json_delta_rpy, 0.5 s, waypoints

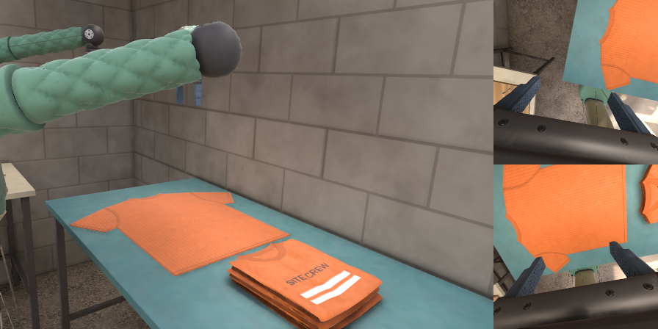R 736 -73 1275, 3 0 -100, 0 -100 0, 105. L 597 457 1302, 0 0 -100, 0 -100 0, 110. Base. Camera 47 -1157 1343, 66 72 -22, 75 -66 6

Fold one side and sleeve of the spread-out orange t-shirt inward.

{"right": {"position": {"x": -57.4, "y": -73.6, "z": -50.9}, "rotation": {"roll": 0.2, "pitch": -3.9, "yaw": 0.0}, "grip": 0.86}, "left": {"position": {"x": -41.0, "y": -77.9, "z": -57.6}, "rotation": {"roll": 0.1, "pitch": 0.0, "yaw": 0.0}, "grip": 0.86}}
